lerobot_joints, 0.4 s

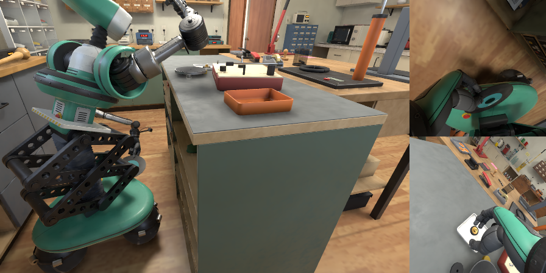R joints 151 39 -82 93 82 -106 70, 601 -157 1001, -1 1 -100, 93 -36 -1, 35, tips 15 22 124, 24 72 125, 6 72 125, -10 40 66, -21 39 59. L joints 34 31 -47 80 66 -79 62, 305 86 324, -76 -59 -26, -20 -16 97, 0, tips 15 -40 124, 23 -52 125, 6 -51 125, -10 -43 56, -22 -41 51. Torso joints 30. Base. Camera -322 -907 1057, 72 51 -47, 58 -81 1
{"right_j1.pos": 150.7, "right_j2.pos": 38.7, "right_j3.pos": -82.1, "right_j4.pos": 92.5, "right_j5.pos": 81.7, "right_j6.pos": -106.5, "right_j7.pos": 69.5, "right_grip.pos": 36, "right_thumb_x.pos": 15.0, "right_thumb_y.pos": 21.9, "right_thumb_z.pos": 124.4, "right_index_x.pos": 24.0, "right_index_y.pos": 71.6, "right_index_z.pos": 125.0, "right_middle_x.pos": 6.1, "right_middle_y.pos": 71.8, "right_middle_z.pos": 125.1, "right_ring_x.pos": -9.7, "right_ring_y.pos": 40.2, "right_ring_z.pos": 66.0, "right_little_x.pos": -21.5, "right_little_y.pos": 39.5, "right_little_z.pos": 59.4, "left_j1.pos": 33.9, "left_j2.pos": 30.7, "left_j3.pos": -47.4, "left_j4.pos": 79.7, "left_j5.pos": 65.7, "left_j6.pos": -78.6, "left_j7.pos": 61.7, "left_grip.pos": 0, "left_thumb_x.pos": 14.6, "left_thumb_y.pos": -39.7, "left_thumb_z.pos": 124.0, "left_index_x.pos": 22.7, "left_index_y.pos": -51.8, "left_index_z.pos": 125.2, "left_middle_x.pos": 5.9, "left_middle_y.pos": -51.2, "left_middle_z.pos": 124.6, "left_ring_x.pos": -10.5, "left_ring_y.pos": -43.0, "left_ring_z.pos": 55.7, "left_little_x.pos": -22.0, "left_little_y.pos": -41.4, "left_little_z.pos": 50.9, "t1.pos": 30.3, "forward.pos": 0.0, "left.pos": 0.0, "turn_left.pos": 0.0}

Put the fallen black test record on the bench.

{"right_j1.pos": 150.7, "right_j2.pos": 38.7, "right_j3.pos": -82.2, "right_j4.pos": 92.5, "right_j5.pos": 81.7, "right_j6.pos": -106.5, "right_j7.pos": 69.5, "right_grip.pos": 36, "right_thumb_x.pos": 15.3, "right_thumb_y.pos": 22.2, "right_thumb_z.pos": 124.5, "right_index_x.pos": 23.9, "right_index_y.pos": 70.9, "right_index_z.pos": 125.0, "right_middle_x.pos": 5.9, "right_middle_y.pos": 71.3, "right_middle_z.pos": 125.1, "right_ring_x.pos": -9.7, "right_ring_y.pos": 40.0, "right_ring_z.pos": 65.6, "right_little_x.pos": -21.3, "right_little_y.pos": 39.4, "right_little_z.pos": 58.8, "left_j1.pos": 33.6, "left_j2.pos": 31.7, "left_j3.pos": -47.0, "left_j4.pos": 81.8, "left_j5.pos": 66.0, "left_j6.pos": -79.5, "left_j7.pos": 62.7, "left_grip.pos": 0, "left_thumb_x.pos": 16.9, "left_thumb_y.pos": -59.2, "left_thumb_z.pos": 116.2, "left_index_x.pos": 20.8, "left_index_y.pos": -42.5, "left_index_z.pos": 121.4, "left_middle_x.pos": 5.2, "left_middle_y.pos": -42.1, "left_middle_z.pos": 119.9, "left_ring_x.pos": -10.7, "left_ring_y.pos": -43.4, "left_ring_z.pos": 55.4, "left_little_x.pos": -21.5, "left_little_y.pos": -41.4, "left_little_z.pos": 50.8, "t1.pos": 30.2, "forward.pos": 0.1, "left.pos": -0.2, "turn_left.pos": 0.0}
